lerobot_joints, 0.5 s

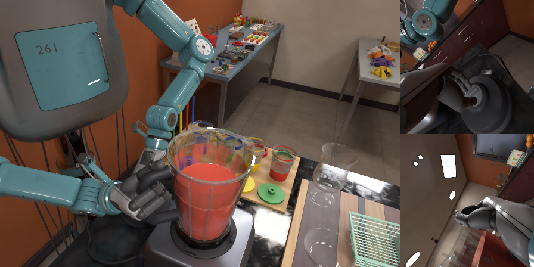R joints 24 13 -49 69 57 48 73, 544 -61 329, 46 71 54, 80 -59 9, 0, tips 50 55 115, 21 40 65, 6 40 65. L joints 46 32 -92 98 37 -35 16, 334 33 60, 0 -1 -100, -43 90 -1, 24, tips 15 -27 123, 21 -67 125, 4 -65 125. Torso joints 571. Base. Camera 793 -310 651, -51 65 -56, 76 64 5
{"right_j1.pos": 24.4, "right_j2.pos": 13.0, "right_j3.pos": -49.1, "right_j4.pos": 69.3, "right_j5.pos": 56.7, "right_j6.pos": 47.5, "right_j7.pos": 72.9, "right_grip.pos": 0, "right_thumb_x.pos": 50.2, "right_thumb_y.pos": 54.6, "right_thumb_z.pos": 114.8, "right_index_x.pos": 20.6, "right_index_y.pos": 40.2, "right_index_z.pos": 65.4, "right_middle_x.pos": 5.6, "right_middle_y.pos": 40.4, "right_middle_z.pos": 64.7, "left_j1.pos": 45.7, "left_j2.pos": 32.3, "left_j3.pos": -92.4, "left_j4.pos": 98.3, "left_j5.pos": 37.2, "left_j6.pos": -35.1, "left_j7.pos": 15.5, "left_grip.pos": 25, "left_thumb_x.pos": 15.1, "left_thumb_y.pos": -26.7, "left_thumb_z.pos": 123.3, "left_index_x.pos": 20.7, "left_index_y.pos": -67.1, "left_index_z.pos": 124.6, "left_middle_x.pos": 3.7, "left_middle_y.pos": -64.7, "left_middle_z.pos": 124.8, "t1.pos": 570.7, "forward.pos": 0.0, "left.pos": 0.0, "turn_left.pos": 0.0}

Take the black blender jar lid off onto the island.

{"right_j1.pos": 24.2, "right_j2.pos": 13.1, "right_j3.pos": -48.5, "right_j4.pos": 69.5, "right_j5.pos": 57.5, "right_j6.pos": 45.9, "right_j7.pos": 71.6, "right_grip.pos": 0, "right_thumb_x.pos": 28.3, "right_thumb_y.pos": 72.9, "right_thumb_z.pos": 108.4, "right_index_x.pos": 20.5, "right_index_y.pos": 43.1, "right_index_z.pos": 62.0, "right_middle_x.pos": 5.7, "right_middle_y.pos": 41.9, "right_middle_z.pos": 63.7, "left_j1.pos": 45.9, "left_j2.pos": 32.1, "left_j3.pos": -92.5, "left_j4.pos": 97.9, "left_j5.pos": 37.6, "left_j6.pos": -35.0, "left_j7.pos": 15.4, "left_grip.pos": 0, "left_thumb_x.pos": 17.5, "left_thumb_y.pos": -49.3, "left_thumb_z.pos": 116.9, "left_index_x.pos": 20.1, "left_index_y.pos": -55.3, "left_index_z.pos": 121.2, "left_middle_x.pos": 4.7, "left_middle_y.pos": -58.2, "left_middle_z.pos": 122.4, "t1.pos": 570.5, "forward.pos": 0.0, "left.pos": 0.0, "turn_left.pos": 0.0}
